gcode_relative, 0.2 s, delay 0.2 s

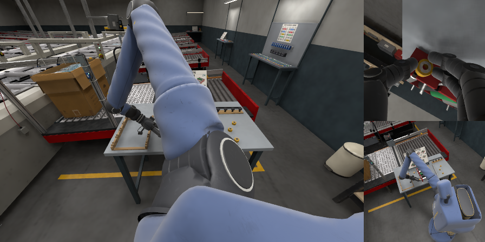R 355 -667 55, -75 -10 -65, 48 -77 -42, 20, tips 0 -23 177, 15 15 177, -15 24 179. Base. Head -74 37. Camera 80 -92 653, 22 -77 -60, -96 -28 0

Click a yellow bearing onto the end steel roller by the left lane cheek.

G91 G1 X0.0 Y0.0 Z0.0 A0.0 B0.0 C0.0 S4.7
M100 (thumb) 0.0 2.9 -0.5
M100 (index) 0.0 -1.5 -0.2
M100 (middle) 0.0 -1.0 -0.1
